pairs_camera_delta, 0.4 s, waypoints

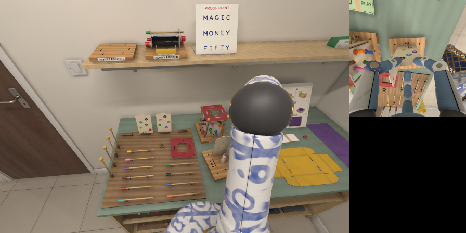R 312 115 713, 1 72 69, -29 67 -69, 32, tips 0 -24 147, 20 12 146, -21 12 146. Base. Head -2 43. Camera 1564, 0 -73 -68

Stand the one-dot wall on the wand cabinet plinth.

position x=-26 y=-27 z=+2 rotation rx=+2.2 ry=-24.4 rz=-24.2 grip=+4 thumb thumb_x=+0 thumb_y=-1 thumb_z=+0 index index_x=+2 index_y=+1 index_z=+0 middle middle_x=-2 middle_y=+1 middle_z=+0 | base forward=+0 left=+0 turn_left=+0.0
